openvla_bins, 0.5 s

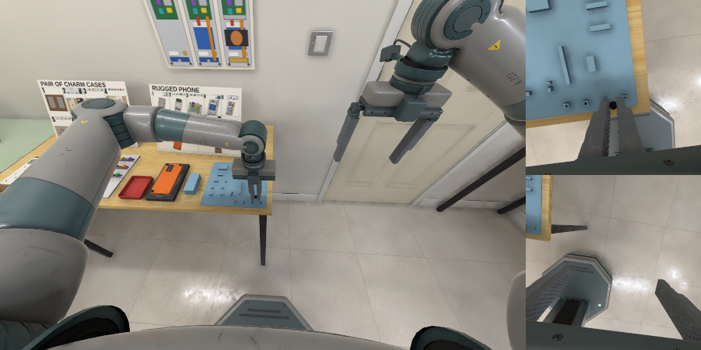R 255 -46 431, 0 66 75, 100 4 -3, 128. L -26 77 640, 0 66 75, 100 4 -3, 11. Base. Camera 1381, 0 -66 -75

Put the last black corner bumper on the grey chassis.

127 128 128 128 128 128 255 35 111 122 128 128 128 17 128 128 128
